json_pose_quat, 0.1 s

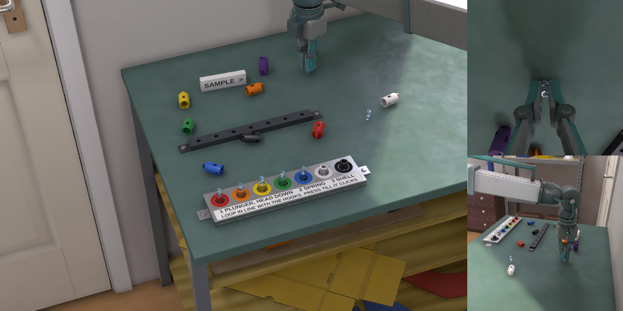R 462 -682 29, -1 0 -100, -51 86 0, 7. Base. Camera 742 738 1059, -5 -74 -67, -99 11 -5
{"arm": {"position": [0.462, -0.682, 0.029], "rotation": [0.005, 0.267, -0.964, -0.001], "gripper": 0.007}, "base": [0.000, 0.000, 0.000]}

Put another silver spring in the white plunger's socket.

{"arm": {"position": [0.463, -0.668, 0.047], "gripper": 0.004}}
